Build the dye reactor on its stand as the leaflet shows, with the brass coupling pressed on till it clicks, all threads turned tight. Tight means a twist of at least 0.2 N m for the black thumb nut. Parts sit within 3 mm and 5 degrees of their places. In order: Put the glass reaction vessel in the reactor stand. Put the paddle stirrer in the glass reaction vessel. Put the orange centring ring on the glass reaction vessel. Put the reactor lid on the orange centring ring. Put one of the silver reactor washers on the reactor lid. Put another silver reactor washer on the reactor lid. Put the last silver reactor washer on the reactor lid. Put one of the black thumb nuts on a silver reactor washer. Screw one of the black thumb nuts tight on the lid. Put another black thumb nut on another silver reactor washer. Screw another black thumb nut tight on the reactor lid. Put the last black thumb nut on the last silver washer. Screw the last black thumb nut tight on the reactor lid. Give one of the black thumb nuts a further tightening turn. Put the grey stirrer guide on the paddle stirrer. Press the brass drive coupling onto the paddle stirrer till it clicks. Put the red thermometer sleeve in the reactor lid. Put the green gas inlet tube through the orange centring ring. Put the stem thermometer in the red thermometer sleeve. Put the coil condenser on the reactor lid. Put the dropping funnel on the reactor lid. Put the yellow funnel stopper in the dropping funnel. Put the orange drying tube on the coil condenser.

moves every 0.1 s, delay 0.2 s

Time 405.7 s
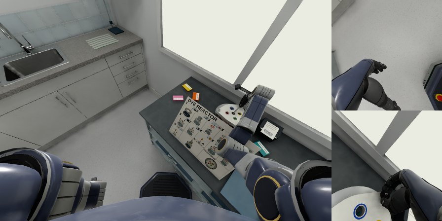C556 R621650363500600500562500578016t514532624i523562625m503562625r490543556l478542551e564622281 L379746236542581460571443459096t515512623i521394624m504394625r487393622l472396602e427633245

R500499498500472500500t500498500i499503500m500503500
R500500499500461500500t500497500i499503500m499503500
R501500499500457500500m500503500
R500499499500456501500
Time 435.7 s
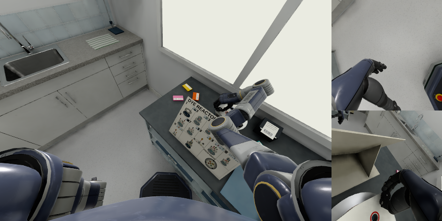C556 R582649353498600501405498532017t515529624i523560625m506563625r490543556l478541551e557611296 L379746236542581460571443459096t515512623i521394624m504394625r487393622l472396602e427633245

hold
R500500499
hold
hold
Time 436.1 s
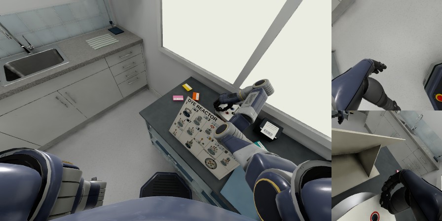C555 R582649353498600502405497532017t515529624i523560625m506563625r490543556l478541551e561613293 L379746236542581460571443459096t515512623i521394624m504394625r487393622l472396602e427633245

R501499501499500499500
R502498502498500498500
hold
hold
R502499501501522499500
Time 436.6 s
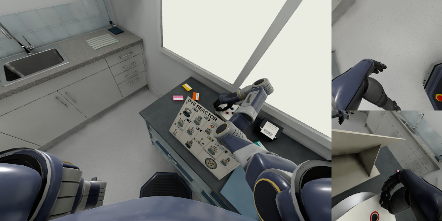C555 R582649354499600499405500531017t515530624i523561625m506563625r490543556l478541551e561612294 L379746237542581460571443459096t515512623i521394624m504394625r487393622l472396602e427633245

R502499501501543499500i500498499m499486493
R502499501501551500500
R502499501500552500500t497515495
R503499500500552499500t498518494i499497499
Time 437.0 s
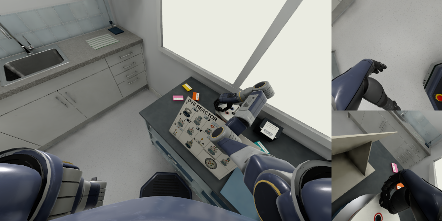C555 R582649354500600500425500566017t516530624i524561625m506563625r490543556l478541551e552620287 L379746237542581460571443459096t515512623i521394624m504394625r487393622l472396602e427633245

R503499499500552499500t498520493i499496499m499485493e470515470
R503499499501551500500t498522492i499495498m499484492
R503499498501551499500
R503499498500551499500t498522492
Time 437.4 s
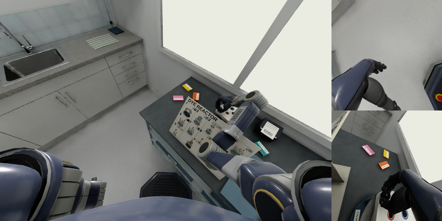C556 R582649354499600499493501600017t516530624i524560625m506563625r490543556l478541551e540627274 L379746236542581460571443459096t515512623i521394624m504394625r487393622l472396602e427633245

R503499498500551500500t498523492i499493498m500482491
R503499497500552500500t498524491
R503499497499552500500e477486517
R502499497499551500500t498523492i499494498
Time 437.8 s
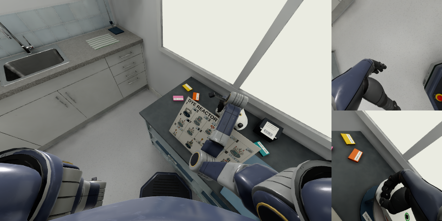C556 R583649355499600501571500570016t516530624i524560625m506563625r490543556l478541551e532627271 L379746236542581460571443459096t515512623i521394624m504394625r487393622l472396602e427633245

R502499496499551500500t497521492i499495498m499484492
R501499496499552500500t497519493i499496499m499485493
R501499496498552500500t497518494i499497499m499486493
R501499496498552500500t497517495m499485493
